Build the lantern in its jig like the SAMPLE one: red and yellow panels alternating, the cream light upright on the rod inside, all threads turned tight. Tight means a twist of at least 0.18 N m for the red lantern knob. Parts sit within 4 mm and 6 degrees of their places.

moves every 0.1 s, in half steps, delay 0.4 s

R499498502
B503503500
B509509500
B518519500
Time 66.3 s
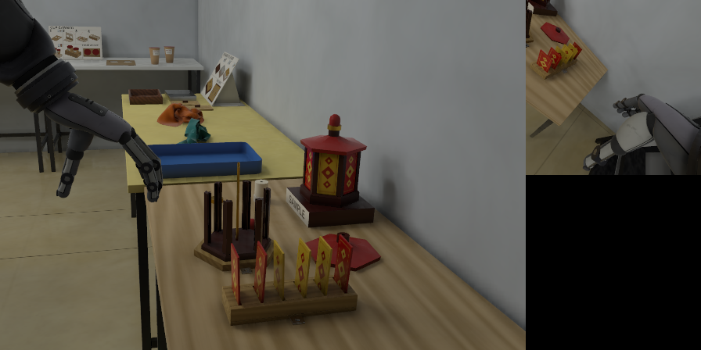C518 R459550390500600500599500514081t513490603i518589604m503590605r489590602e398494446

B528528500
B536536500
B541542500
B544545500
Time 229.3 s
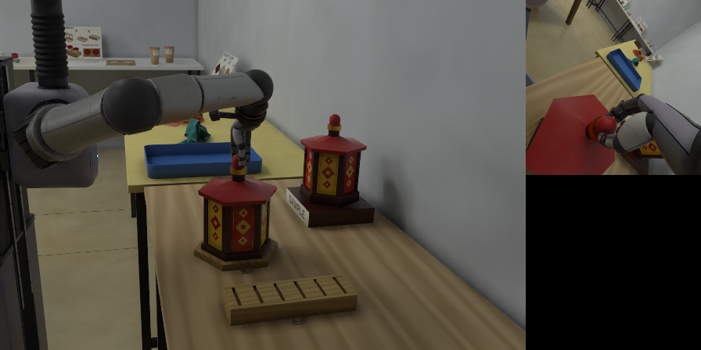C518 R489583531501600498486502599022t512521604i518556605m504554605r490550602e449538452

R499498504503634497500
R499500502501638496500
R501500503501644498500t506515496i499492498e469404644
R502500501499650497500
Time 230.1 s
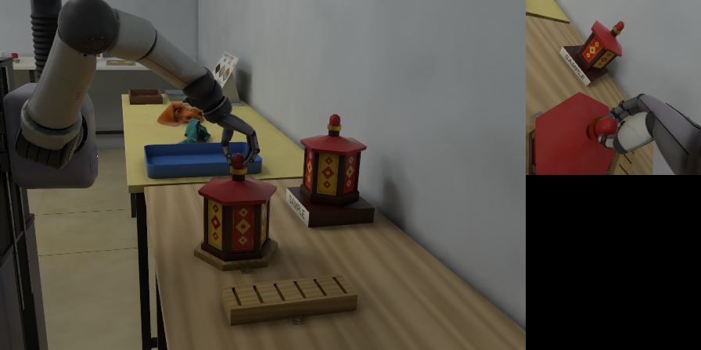C518 R489583531499600500595501531022t510521604i518556605m503554605r490550602e431507467

R500500504498654499500m500497499e540528616
R498500506497624501500t502507498i500496499m500498499
Rt500499500i501500500m501500500
R498500506497508501500t500498500i500502500m500501500r500502500
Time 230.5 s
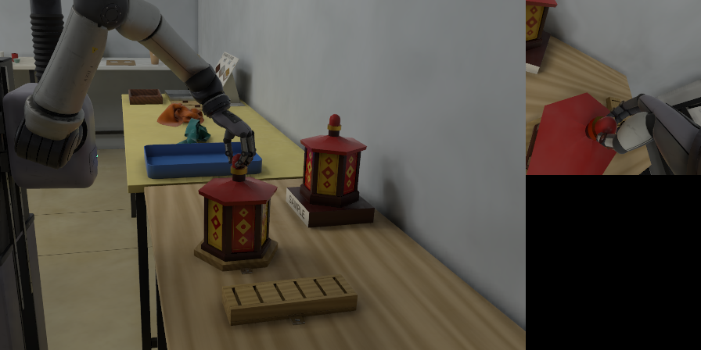C518 R489583530499600501588501453022t513521604i517556605m503554605r490550602e431501490

R499500504497440501500t501497500i500503500m500503500r500504500e484486468
R500500504499390502500t502497500i499504500m500504500r500505500
R500498504499364502500t501494500i500506500m500509500r500509500e469476401
R498498506500354500500t500496500i500505500m500509500r500510500
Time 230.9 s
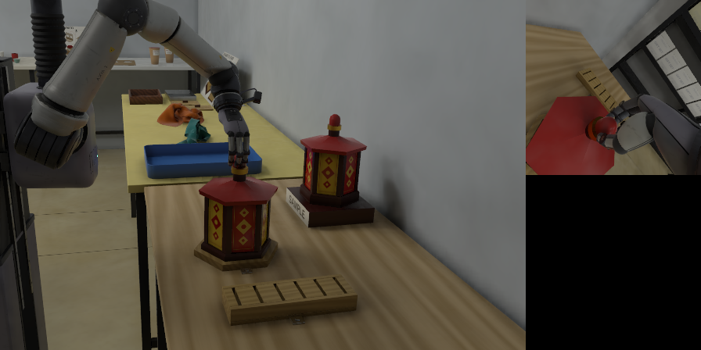C518 R490583530501600501532500405022t512520604i517556605m503554605r490550602e436505504

R496498505500350500500t500498500m500506500r500510500e482502363
R494500504500348500500m500502500
R496500505500348500500
R497500503501352498500e514566345
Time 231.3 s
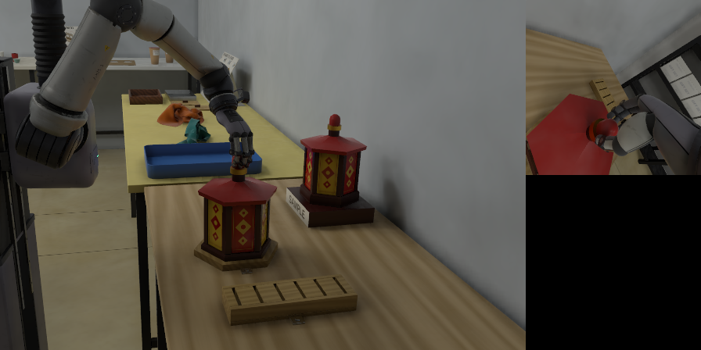C518 R490583530500600500556500417030t513517604i517560605m503558605r490554602e433502497

R497498503501358498500e527594350
R499498502501364498500
R500498500501368498500e544624389
R502498501501368496500
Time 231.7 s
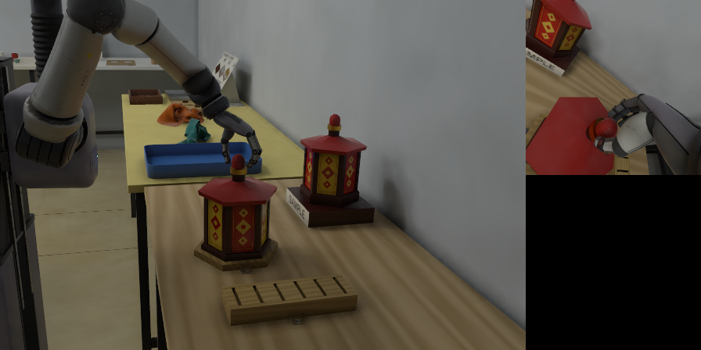C518 R490583531499600500600501493038t513514604i517564605m503565605r490565602e431504475

R500498500501366498500
R500498500501360498500
R500498500501354498500
R499498502503350499500
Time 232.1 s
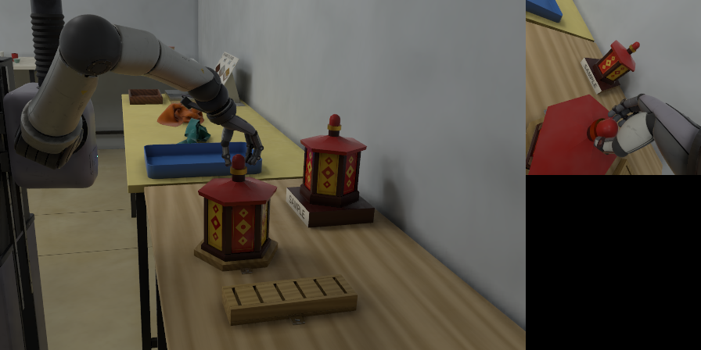C518 R489583531499600499578501563038t513514604i517564605m503565605r490565602e436518454

R497498503504348500500e578550564
R496498505504346501500
R497498503504346501500
R497498503501352503500t500504500i500496500m500496500r500496500
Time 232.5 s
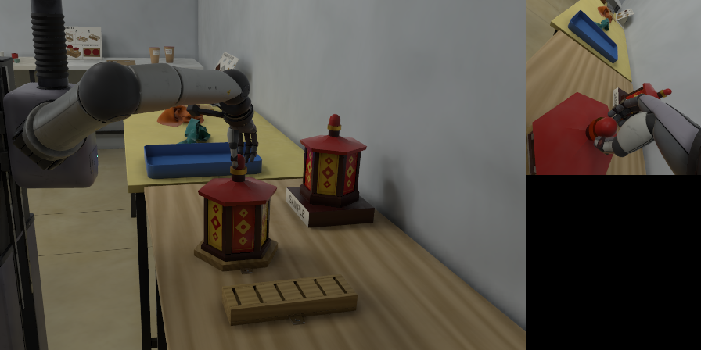C518 R489583531500600498517502599038t513514604i517564605m503565605r490565602e445534449

R497498503501386503500t500505500i500495500m500495500r500495500
R497498503500430500500t500505500i500495500m500495500r500494500
R497498501500466500500t500504500i500495500m500495500r500494500
Rt500504500i500495500m500495500r500494500
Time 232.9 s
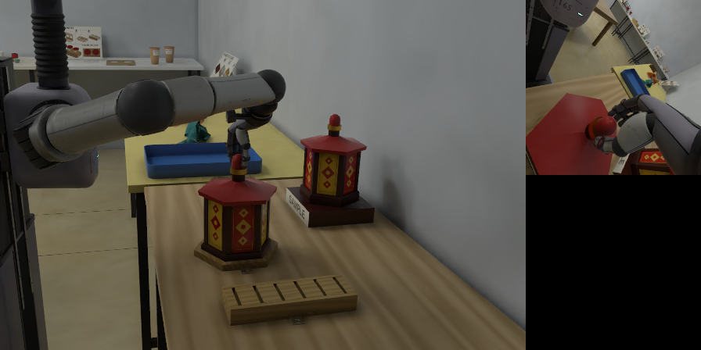C518 R489583531501600499440501580038t513514604i517564605m503565605r490565602e456540460

Ri500495500m500495500r500494500
Rt500499500i500499500m500495500r500494500
Rm500495500r500494500
Rm500495500r500494500
